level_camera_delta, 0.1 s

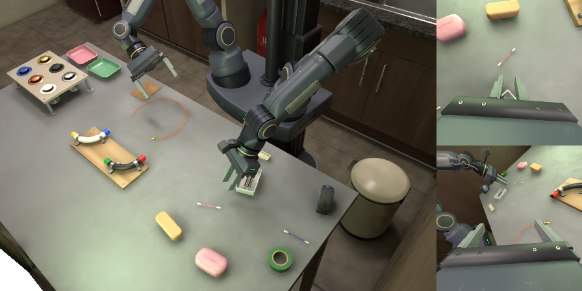R -244 736 937, 54 50 -68, -84 43 -35, 110. L -30 839 602, -43 88 -19, -41 0 91, 24. Camera 901, -5 75 66, 100 7 0

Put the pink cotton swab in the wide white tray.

R500500500500500500500 L487502490500519501500
